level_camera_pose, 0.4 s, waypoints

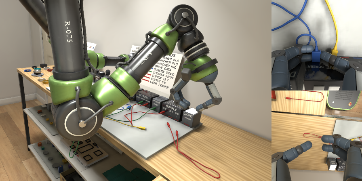R 174 215 492, 0 100 0, -81 0 58, 20, tips 0 -19 130, 12 18 131, -12 18 131. L -48 422 1102, -1 100 -1, -66 0 75, 13, tips 0 15 128, 12 -15 130, -12 -16 130. Base. Camera 447, 2 33 95, 100 -7 0
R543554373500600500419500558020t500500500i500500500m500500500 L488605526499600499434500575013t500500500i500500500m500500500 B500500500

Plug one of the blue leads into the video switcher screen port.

R544554373501600501419500558020t500499500 L488605526500600500434500575000t500492496i500508496m500508496
